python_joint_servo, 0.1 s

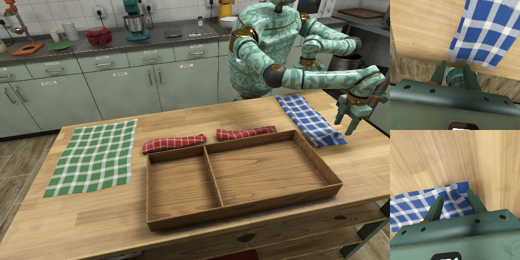R joints 92 23 -70 61 115 -120 16, 647 -198 57, 0 1 -100, 86 -51 0, 58. L joints 89 9 -82 120 126 -126 -52, 340 -18 60, -1 0 -100, -44 -90 1, 42. Torso joints 228. Base. Camera 837 -1034 606, -65 43 -63, 59 81 -6
right.servo_j([1.597, 0.406, -1.225, 1.060, 2.001, -2.093, 0.275])
right.gripper.move(0.058)
left.servo_j([1.561, 0.151, -1.433, 2.087, 2.197, -2.206, -0.914])
left.gripper.move(0.042)
torso.move(0.228)
base.move(0.000, 0.000, 0.000)

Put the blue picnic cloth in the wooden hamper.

right.servo_j([1.606, 0.445, -1.231, 1.122, 2.039, -2.119, 0.315])
right.gripper.move(0.061)
left.servo_j([1.591, 0.150, -1.427, 2.048, 2.223, -2.204, -0.807])
